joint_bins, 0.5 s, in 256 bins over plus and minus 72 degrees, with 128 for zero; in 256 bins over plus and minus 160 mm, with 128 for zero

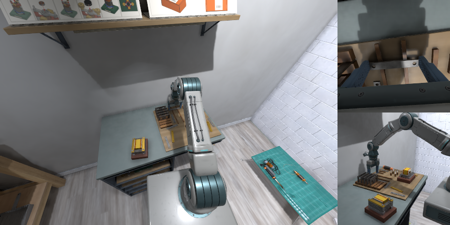R joints 4 60 2 69 -2 51 -8, 703 -38 33, 0 0 -100, 10 -100 0, 96. Torso joints 588. Base. Camera 3 137 749, 67 -11 -73, -17 -99 0

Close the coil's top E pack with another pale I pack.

137 105 129 165 128 114 119 217 128 128 128 128
